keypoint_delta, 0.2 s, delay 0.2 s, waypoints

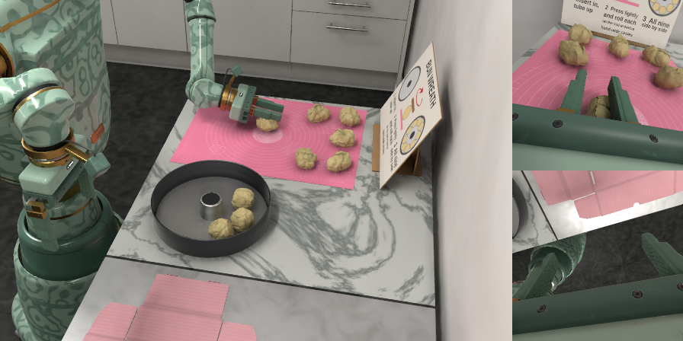R -288 656 678, 0 100 0, -26 0 -97, 110. L 57 922 1344, 96 21 -17, -17 0 -99, 30. Base. Camera 964, 0 64 77, 100 0 0

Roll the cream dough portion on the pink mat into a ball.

R500500500500500500499499500 L530509429501502506499502498 B500500500
